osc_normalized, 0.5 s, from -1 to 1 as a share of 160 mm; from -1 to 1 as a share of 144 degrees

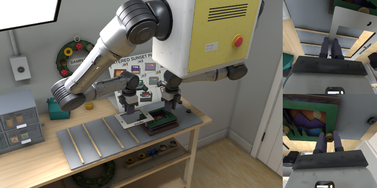R 243 -77 99, -1 0 -100, 24 -97 0, 22. L 308 128 109, 0 1 -100, -100 2 0, 13. Base. Camera -609 592 814, 74 -43 -51, -50 -87 1

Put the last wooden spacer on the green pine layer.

[0.001, 0.000, -0.078, 0.000, 0.000, 0.000, 0.99, 0.000, 0.000, 0.000, 0.000, 0.000, 0.000, 1.00, 0.000, 0.000, 0.000]
